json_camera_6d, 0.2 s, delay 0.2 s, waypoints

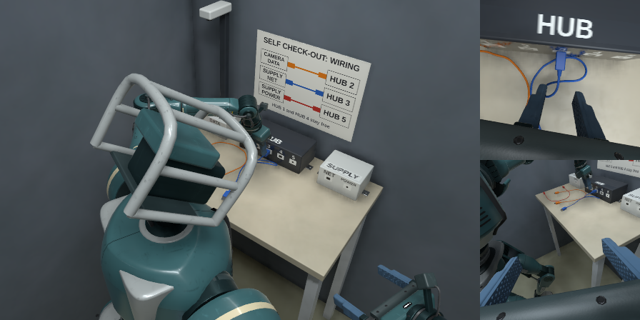R 242 249 779, -49 -22 84, 84 -36 40, 110. L 67 -39 1390, 21 60 77, 71 45 -54, 36. Base. Camera 1808, 3 -77 -64
{"right": {"position": [0.242, 0.249, 0.779], "rotation": [-0.217, -0.906, -0.363, 0.845, -0.361, 0.396], "gripper": 0.110}, "left": {"position": [0.067, -0.039, 1.390], "rotation": [0.669, -0.662, 0.337, 0.714, 0.446, -0.540], "gripper": 0.036}, "base": [0.000, 0.000, 0.000]}

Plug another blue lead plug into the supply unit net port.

{"right": {"position": [0.242, 0.249, 0.779], "rotation": [-0.217, -0.906, -0.363, 0.845, -0.361, 0.396], "gripper": 0.110}, "left": {"position": [0.038, -0.015, 1.360], "rotation": [0.836, -0.445, 0.322, 0.529, 0.496, -0.688], "gripper": 0.036}, "base": [0.000, 0.000, 0.000]}
